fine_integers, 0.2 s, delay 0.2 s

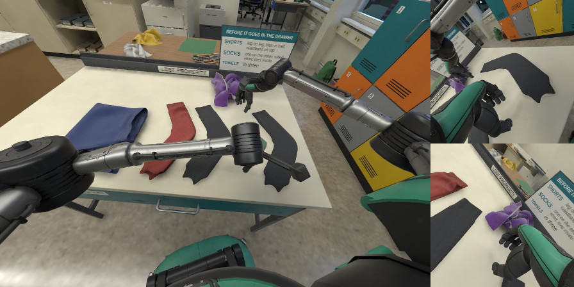R 622 -310 835, -1 -1 -100, 99 13 -1, 42, tips 15 18 124, 21 75 125, 4 76 125, -13 76 122, -27 78 109. L 349 -216 835, -1 0 -100, -66 75 0, 41, tips 15 -19 124, 21 -75 125, 4 -75 126, -13 -76 121, -28 -78 109. Base. Head -17 41. Camera 166 -20 1225, 57 -23 -79, -29 -95 6
62160,-30954,83498,-20705,-23622,128,4230,1495,1820,12410,2089,7549,12523,408,7552,12482,-1289,7571,12191,-2711,7771,10938,34883,-21626,83467,11148,-29323,-43,4125,1473,-1887,12431,2081,-7513,12505,392,-7511,12556,-1253,-7580,12130,-2770,-7791,10908,0,0,0,-3004,7202

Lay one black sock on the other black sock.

62002,-31302,83493,-20699,-23610,48,4195,1503,1797,12414,2085,7576,12519,405,7561,12457,-1291,7553,12188,-2717,7803,10939,34706,-21972,83456,11155,-29361,-101,4160,1485,-1856,12435,2078,-7531,12508,402,-7522,12572,-1255,-7562,12127,-2764,-7775,10908,-2309,-6199,15,-2994,7198
